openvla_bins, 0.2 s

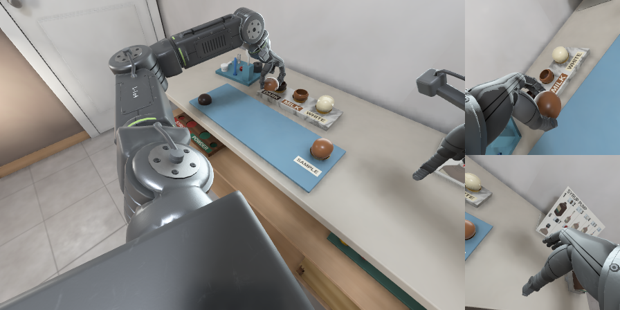R 333 12 299, 0 64 77, 88 -36 30, 81, tips 13 -10 103, 18 89 104, 3 90 105, -11 90 102, -24 88 86. L 131 -243 628, 0 64 76, -89 35 -29, 51, tips 12 -6 104, 20 -70 105, 5 -70 105, -8 -35 49, -18 -35 44. Base. Camera 444, 0 -64 -77

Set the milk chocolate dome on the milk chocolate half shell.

128 128 128 128 128 128 255 128 128 128 128 128 128 128 128 128 128 128 128 128 128 128 161 118 136 128 124 125 115 128 128 128 128 128 128 128 128 128 128 128 128 128 128 128 128 128 128
